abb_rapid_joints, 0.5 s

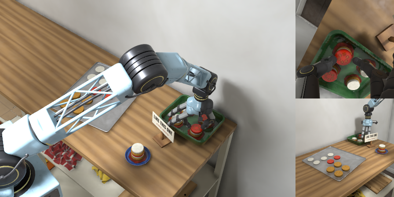R joints 20 62 23 76 -27 48 -121, 859 -80 925, -1 1 -100, -67 74 1, 43, tips 0 -34 176, 30 124 157, 0 32 178, -30 124 157. Torso joints 641. Base. Camera -40 -786 2195, 46 54 -70, 76 -64 1
MoveAbsJ [19.7,61.6,23.4,76.3,-27.0,47.9,-121.3], vmax, fine, tool0;
g_MoveTo 42.9;
Set_thumb [0.0,-34.3,175.9];
Set_index [30.3,123.8,157.1];
Set_middle [0.0,31.9,178.2];
Set_ring [-30.3,123.6,157.2];
Set_torso [641.1];
Set_base [0.0,0.0,0.0];

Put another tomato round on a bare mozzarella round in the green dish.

MoveAbsJ [16.1,59.5,23.1,77.5,-25.7,48.4,-115.3], vmax, fine, tool0;
g_MoveTo 43.7;
Set_thumb [0.0,-34.4,176.2];
Set_index [30.3,124.1,156.8];
Set_middle [0.0,32.3,178.3];
Set_ring [-30.3,124.2,156.5];
